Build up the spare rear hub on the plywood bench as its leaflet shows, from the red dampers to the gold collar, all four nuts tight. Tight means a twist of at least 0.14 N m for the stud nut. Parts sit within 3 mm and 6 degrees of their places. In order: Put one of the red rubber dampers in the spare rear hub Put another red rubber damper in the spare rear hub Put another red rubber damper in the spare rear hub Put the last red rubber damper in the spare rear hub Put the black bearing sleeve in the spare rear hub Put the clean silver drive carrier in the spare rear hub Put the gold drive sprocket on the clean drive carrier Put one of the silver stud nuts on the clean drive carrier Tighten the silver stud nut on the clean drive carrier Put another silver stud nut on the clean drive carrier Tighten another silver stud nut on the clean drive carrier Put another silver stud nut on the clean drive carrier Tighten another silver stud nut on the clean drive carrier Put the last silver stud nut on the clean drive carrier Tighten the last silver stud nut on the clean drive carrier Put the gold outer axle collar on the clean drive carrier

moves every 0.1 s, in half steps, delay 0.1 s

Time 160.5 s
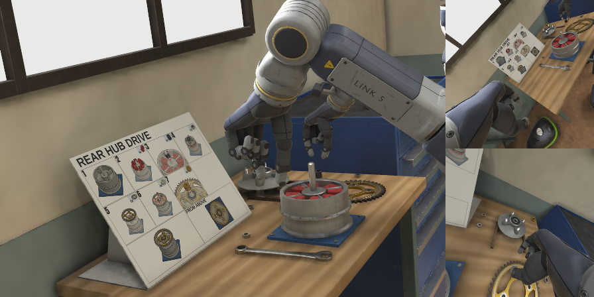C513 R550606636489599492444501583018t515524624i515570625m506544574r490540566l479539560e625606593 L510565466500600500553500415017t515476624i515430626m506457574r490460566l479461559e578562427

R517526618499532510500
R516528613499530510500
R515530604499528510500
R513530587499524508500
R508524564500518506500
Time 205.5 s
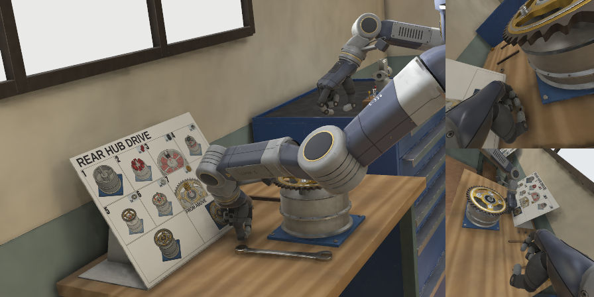C513 R567585642500600500407499463017t517525607i517570608m506543574r490540566l478539560e664556655 L498637581500600500476500403004t518468606i518440608m507456569r490460561l479461555e539573500

L503488499
L503474497m500500497r500499498l500499498
L504458495502498501500
L506438496502490501500
L513418494500480500500m500499498r499499499l500499499
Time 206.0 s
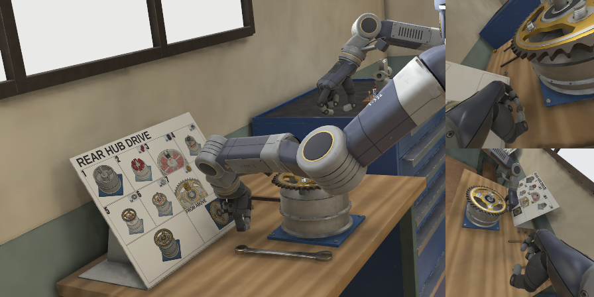C513 R567585642500600500407499463017t517525607i517570608m506543574r490540566l478539560e664556655 L498630581500600500478500402004t518468606i519440608m507456564r490459558l479460552e538573498

L522406491498466499500e492490449
L532404488500448500500
L541412484500434500500t500496498i501507497r500499499l500499499e510508451
L548426484501426498500e515516467
L549440485501422498500
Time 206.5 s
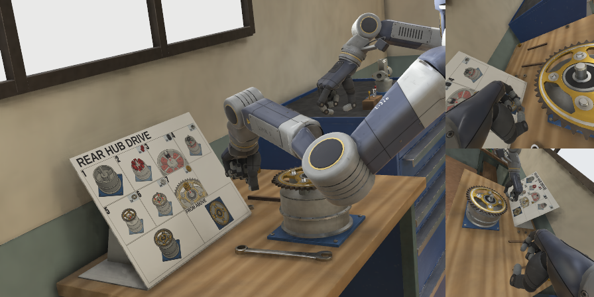C513 R567585642500600500407499463017t517525607i517570608m506543574r490540566l478539560e664556655 L506605579499600500523500403005t518468606i518440608m507455563r490458556l478458551e538573484

L550452483500420500500
L550462483500418500500
L552470484501418498500
L552476484499418497500
L550484483498418499500e497496571
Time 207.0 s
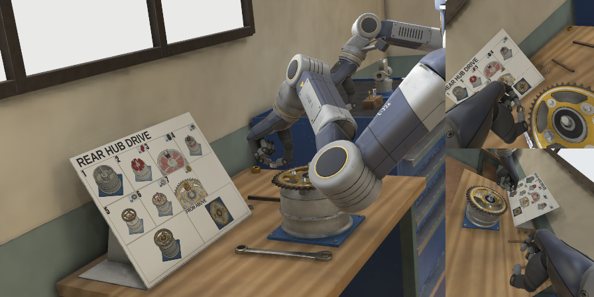C513 R567585642500600500407499463017t517525607i517570608m506543574r490540566l478539560e664556655 L519594574500600501584501446005t518468607i518440609m507455563r490458556l478458551e541577486

L545492486498426499500e500496570
L535500489498446499500e504500556
L526508492496460499500e498492537
L525508494499466497500e459436520
L523508493499468497500e437394512
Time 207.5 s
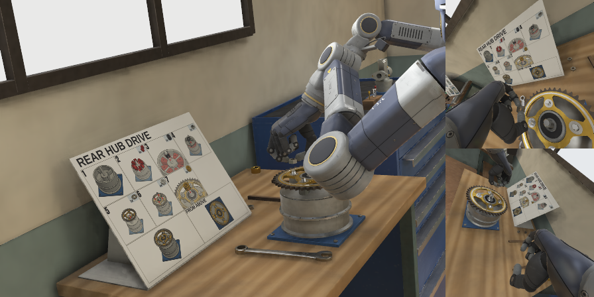C513 R567585642500600500407499463017t517525607i517570608m506543574r490540566l478539560e664556655 L529594572500600501600500498005t518468607i518440609m507455563r490458556l478458551e541576501

L519516487498466499500e452402517
L518522489498468499500e474432521
L511514493498480499500e489464515
Le496488505
L503500497
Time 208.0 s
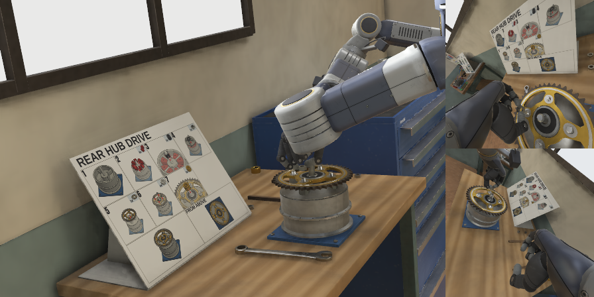C513 R567585642500600500407499463017t517525607i517570608m506543574r490540566l478539560e664556655 L533597570499600500598501522005t518468607i518440609m507455563r490458556l478458551e530556505

hold
hold
L501502498e497494497
L501504496e495488496
L501510496e495490496
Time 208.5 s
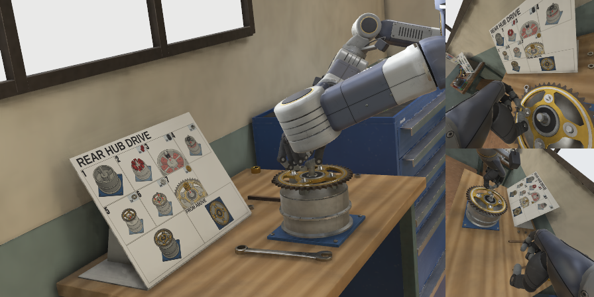C513 R567585642500600500407499463017t517525607i517570608m506543574r490540566l478539560e664556655 L533598570500600500598500522005t518468607i518440609m507455563r490458556l478458551e530556505

L501516496e495490496
L501518496e496490499
L501514496e496490499
L501510498e496486501
L503508499502504501500e494482498
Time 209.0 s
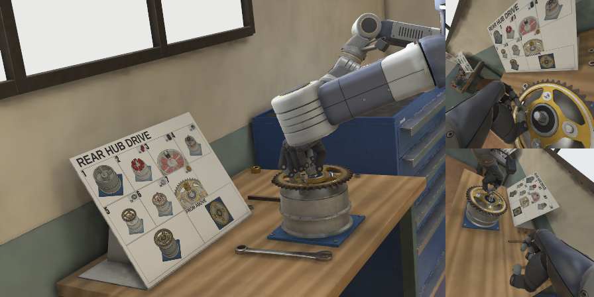C513 R567585642500600500407499463017t517525607i517570608m506543574r490540566l478539560e664556655 L533602570500600500598501522005t518468607i518440608m507455563r490458556l478458551e529553504

L501508498501526498500e489462483
L500506500499548497500e484456461
L499506497500558500500
L499506497500560500500
L500506500500560500500
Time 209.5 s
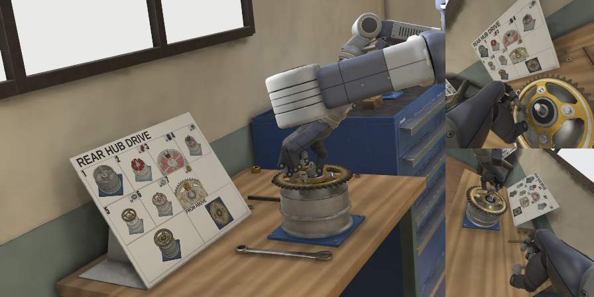C513 R567585642500600500407499463017t517525607i517570608m506543574r490540566l478539560e664556655 L532602570499600500599501487005t518467606i518440608m507455563r490458556l478458551e526544497

L500506500500562500500
L500506500500562500500
L500506500500560500500
L500506500500560500500e506478445
L500506500500558500500
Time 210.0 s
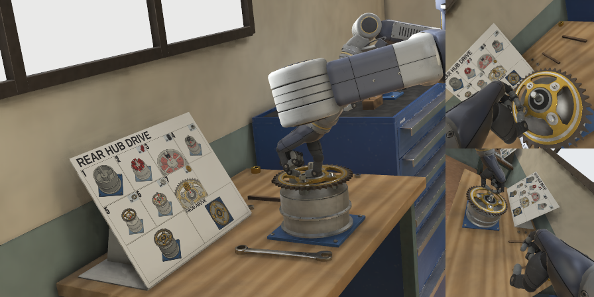C513 R567585642500600500407499463017t517525607i517570608m506543574r490540566l478539560e664556655 L532602570500600500577500436005t518468606i518440608m507455563r490458556l478458551e526540480

L501504498500536500500t500497499i501507496r500499500
hold
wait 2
L501500498
hold
hold
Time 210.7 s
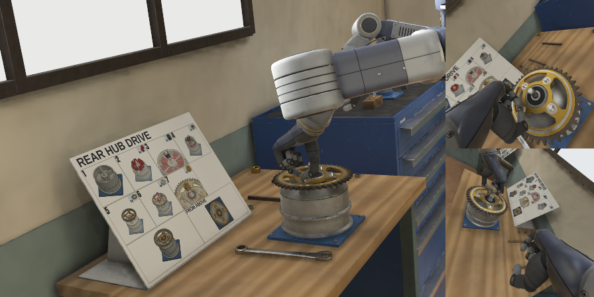C513 R567585642500600500407499463017t517525607i517570608m506543574r490540566l478539560e664556655 L532602570500600500561500421005t518468606i518440608m507455563r490457556l478458551e527536474

hold
L501500498
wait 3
Lt499498499i501505497
L503502499t500499500i500502499
L503506499t500501500i500499500
L503506499500502500500t500503500i500497500
Lt500505501i499496500
Lt500505501i499495500m500500501
Lt499502500m500501505r500500503l500501501
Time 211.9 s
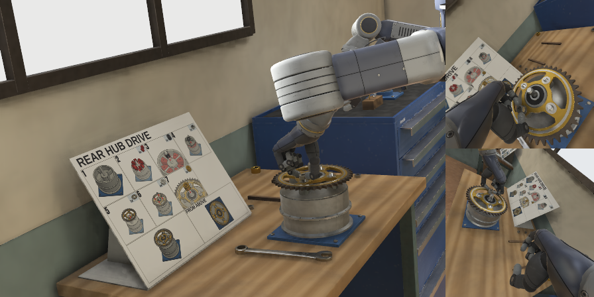C513 R567585642500600500407499463017t517525607i517570608m506543574r490540566l478539560e664556655 L532603571500600500561500421010t518472607i518436608m507455563r490457556l478458551e527537474

Lm500501506r500501504l501502505
L501498496m500500506r500502507l501503505
Lm500500506l501502505
Lm500500505r500500503l500501504
Lr500500502l500500503
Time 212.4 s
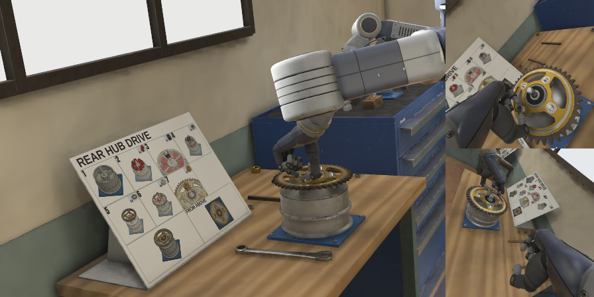C513 R567585642500600500407499463017t517525607i517570608m506543574r490540566l478539560e664556655 L532603570500600500561500421013t517473606i517434608m507456572r490459563l479461557e527537474

L499498496500498500500r500500502
L486498485500490500500l500500501
L477498473500484500500r500501501
L493498472500482500500m500500501r500501501
L518498483500482500500
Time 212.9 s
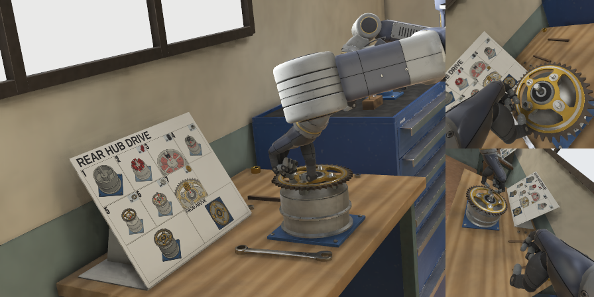C513 R567585642500600500407499463017t517525607i517570608m506543574r490540566l478539560e664556655 L529603567500600500567500426013t517473606i517434608m507456574r490459566l478461559e528537472

L542498519500482500500e490516549
L548500550500482500500e484518585
L518500553500482500500i500501499e489512576
R502500501 L484500528500482500500e495504539
L458498479500482500500e502500482
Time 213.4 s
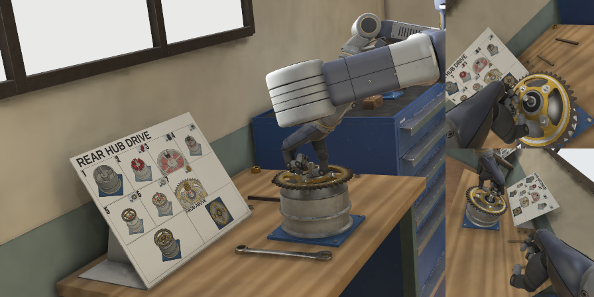C513 R567585643500600500407499463017t517525607i517570608m506543574r490540566l478539560e664556655 L535603574500600500579500439013t517473606i517433608m507456574r490460566l478461559e526541484

L459498442500484500500e506494445
L486500440499490502500
L521500469
L544500519
L544500557
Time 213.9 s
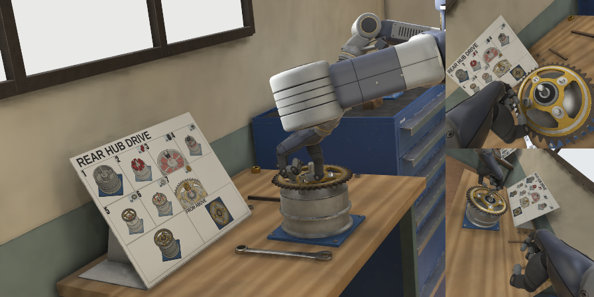C513 R566585642500600500407500463017t517525607i517570608m506543574r490540566l478539560e664556655 L532603566500600500585500447013t517473606i517433608m507456574r490460566l478461559e527541477

L513500555e495502559
L481500525e498492518
L458498475e502490458
L459498440e507492429
L489500439e508498439
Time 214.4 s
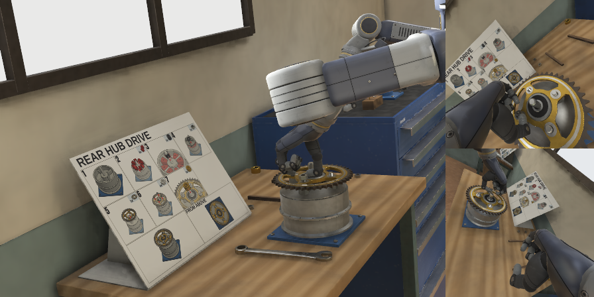C513 R567585643500600499407499463017t517525607i517570608m506543574r490540566l478539560e664556655 L531603572500600500584499446015t521475607i517433608m507456574r490460566l478461559e526541485

L523500470e503504478
L544500521e493506538
L542500557e491510575
L513500555e494506555
L481500525e499500516
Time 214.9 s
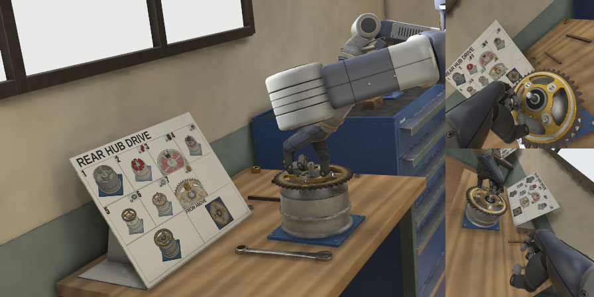C513 R566585642500600500407500463017t517525607i517570608m506543574r490540566l478539560e664556655 L536603573500600500584500446013t517473606i517432608m507456574r490460566l478461559e526542485

L460498476e502494458
L460498438e508494427
L489500439e507494437
L523500470e504502482
L544500521e495508540
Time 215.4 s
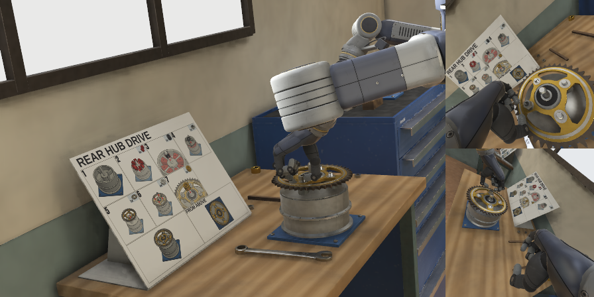C513 R567585642500600500407500463017t517525607i517570608m506543574r490540566l478539560e664556655 L530603565500600500585500447013t517473607i517433608m507456574r490460566l478461559e527541477

L544500557e491510575
L513500555e495508558
L481500525e499500516
L458498475e503494461
L459498440e506488426
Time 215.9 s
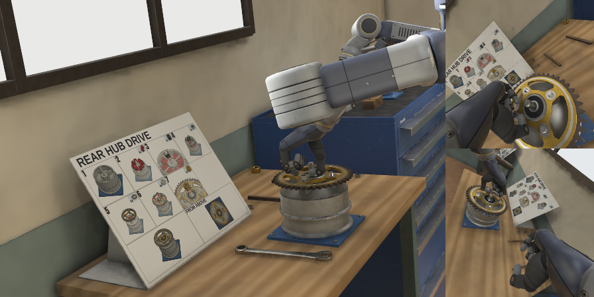C513 R567585643500600499407499463017t517525607i517570608m506543574r490540566l478539560e664556655 L532603575500600499584500446013t517473606i517433608m507456574r490460566l478461559e526543488

L489500439
L525500470
L545500522
L542500557e491510575
L513500555e495502559
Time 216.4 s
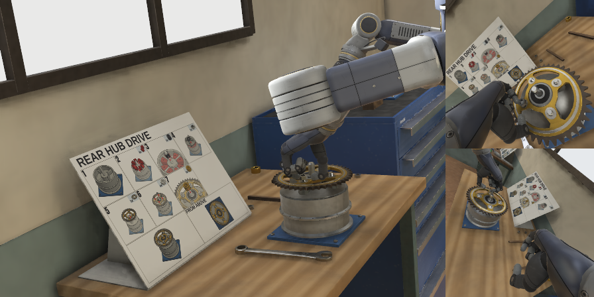C513 R566585642500600500407500463017t517525607i517570608m506543574r490540566l478539560e664556655 L534603569499600500585500447014t517473606i517430609m507456574r490460566l478461559e527543481

L482500528i501504499e498498518
L460498476i500501500e502492458
L460498438e507490424
L489498439e508496439
L525500470e504504482
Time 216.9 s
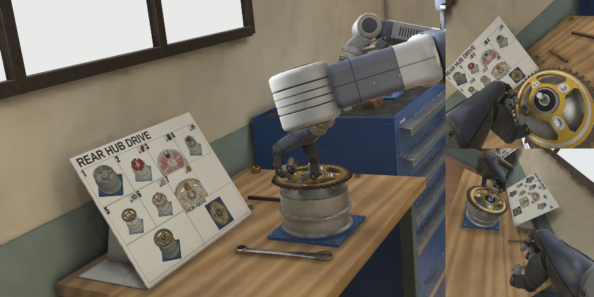C513 R567585642500600500407499463017t517525607i517570608m506543574r490540566l478539560e664556655 L529603567500600500585500447013t517473607i517434608m507456574r490460566l478461559e527542480

L545500522e495510540
L542500557e491510575
L513500555e495502559
L482500528
L459496478
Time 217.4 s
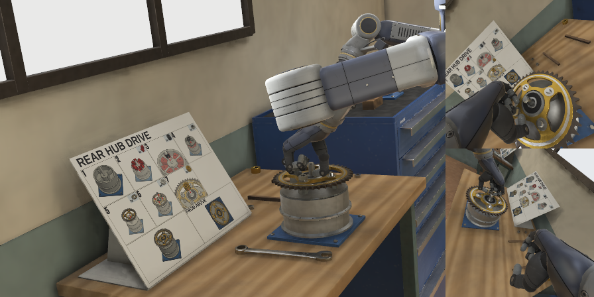C513 R567585643500600499407499463017t517525607i517570608m506543574r490540566l478539560e664556655 L534603575500600499584500447013t517473606i517433608m507456574r490460566l478461559e526543488

L462498445
L489500463
L521500501
L525500515e496500524
Le498496512
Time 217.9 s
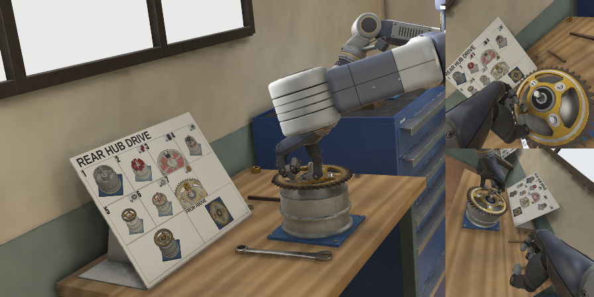C513 R567585642500600500407500463017t517525607i517570608m506543574r490540566l478539560e664556655 L532603570500600500584500446013t517473606i517433608m507456574r490460566l478461559e527543481

hold
hold
hold
L498498495
L489498483
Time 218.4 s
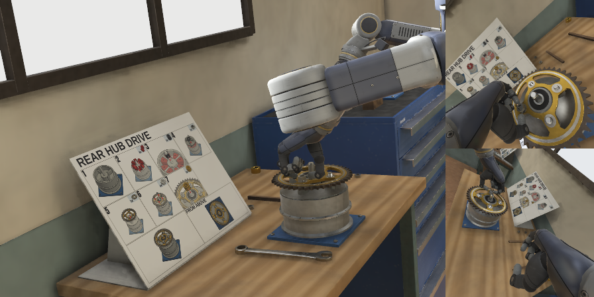C513 R567585642500600500407499463017t517525607i517570608m506543574r490540566l478539560e664556655 L532603570500600500584500446013t517473606i517433608m507456574r490460566l478461559e526543482

L482498473
L495500471
L516500484
L535500522e493504538
L538500555e491504577
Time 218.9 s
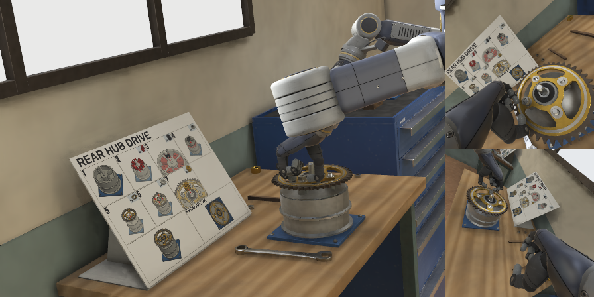C513 R567585642500600500407499463017t517525607i517570608m506543574r490540566l478539560e664556655 L532603566500600500584500447013t517473606i517433608m507456574r490460566l478461559e527543477

L515500556
L485500531
L460498482
L459498442e506490426
L485500438e507490437
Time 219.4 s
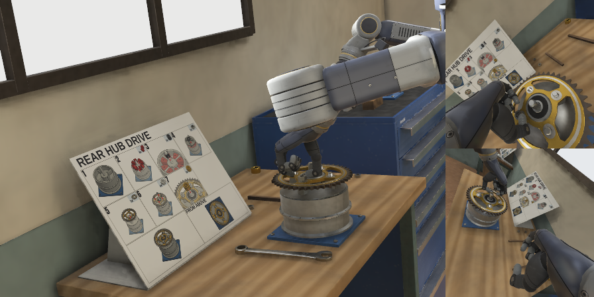C513 R567585643500600499407499463017t517525607i517570608m506543574r490540566l478539560e664556655 L530603572501600500584499446014t520474607i517433608m507456574r490460566l478461559e526543485

L519500464
L543500517
L545500555
L515500556e494502561
L485500531
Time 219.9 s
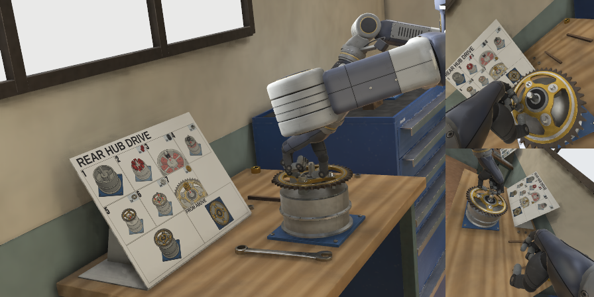C513 R566585642500600500407500463017t517525607i517570608m506543574r490540566l478539560e664556655 L535603573500600500584500446013t517473606i517432608m507456574r490460566l478461559e527544484

L460498480
L459498442
L485500438e508494439
L519500464e504498476
L543500517e495506534
